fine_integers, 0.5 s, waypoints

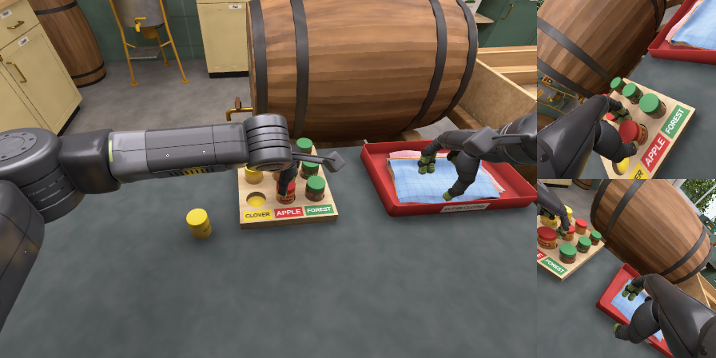R 435 -341 152, -1 0 -100, 100 9 -1, 52, tips 14 13 124, 24 79 125, 7 80 125, -10 41 66, -22 40 59. L 513 -69 70, 0 0 -100, -94 34 0, 36, tips 15 -20 124, 23 -71 126, 6 -71 126, -10 -43 56, -22 -42 51. Base. Head -3 42. Camera 117 -7 513, 68 -4 -73, -5 -100 0
43516,-34095,15216,-21137,-23192,55,5160,1449,1324,12445,2427,7944,12541,668,8023,12525,-985,4064,6627,-2152,3952,5932,51252,-6932,7011,-18096,25665,29,3636,1469,-1970,12429,2349,-7067,12576,614,-7145,12557,-994,-4346,5555,-2175,-4169,5057,0,0,0,-522,7340

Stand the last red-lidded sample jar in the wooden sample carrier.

43528,-34106,15208,-21138,-23193,53,5208,1460,1271,12445,2425,7962,12542,672,8036,12527,-987,4068,6642,-2125,3947,5871,51243,-6991,6613,-18100,25668,9,2158,1613,-3612,12079,2275,-6271,12409,604,-6304,12293,-1007,-4374,5540,-2134,-4170,5052,-7,-15,0,-515,7340
